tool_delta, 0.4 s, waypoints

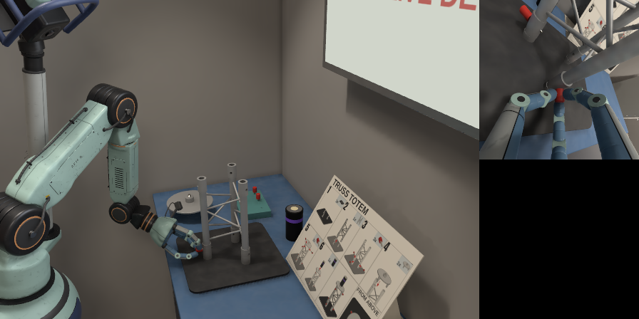R -162 811 1185, 85 48 -20, -7 -27 -96, 11, tips 0 -13 145, 12 8 146, -12 7 145. Base. Camera 858, -2 40 92, 100 4 0

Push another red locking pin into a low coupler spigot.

R502499503500500500489t500510495i488491493m513493493 B500500500
